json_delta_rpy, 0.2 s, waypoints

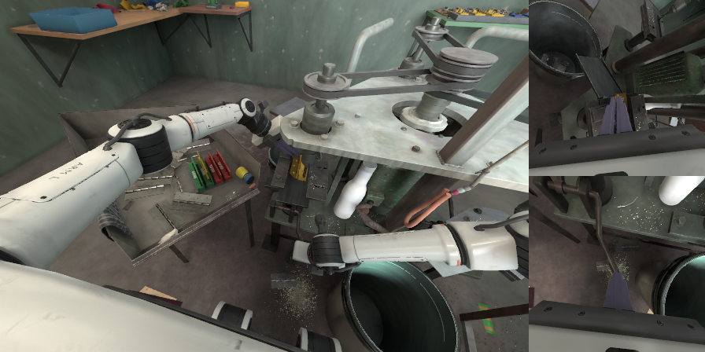R 387 -74 427, 24 -1 -97, 0 -100 1, 0. L 692 45 614, 26 -65 -71, 0 -74 68, 1. Head 15 48. Camera 145 20 1080, 65 17 -74, 26 -97 0

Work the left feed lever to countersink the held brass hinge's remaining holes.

{"right": {"position": {"x": 3.2, "y": 0.0, "z": -4.8}, "rotation": {"roll": 0.2, "pitch": -0.2, "yaw": 0.0}}, "left": {"position": {"x": 0.1, "y": 0.1, "z": -0.7}, "rotation": {"roll": -0.5, "pitch": 0.2, "yaw": 0.0}, "grip": 0.00}, "head": {"pan": -0.5, "tilt": -0.7}}
